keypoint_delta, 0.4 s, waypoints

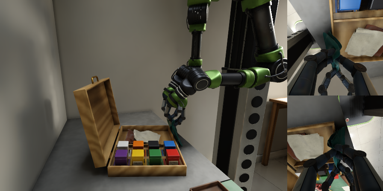R 142 281 755, -2 98 -21, 100 1 -4, 0, tips 0 -6 143, 12 7 146, -12 7 145. L 143 282 677, -4 97 25, -99 -7 13, 0, tips 0 6 144, 12 -8 146, -12 -8 146. Base. Camera 399, 0 22 98, 100 0 0

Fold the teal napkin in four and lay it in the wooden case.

R440517497512501505512499505t500502499i500496499m500498499 L439517495514499508514497507t500496498i500505498m500503499 B500500500
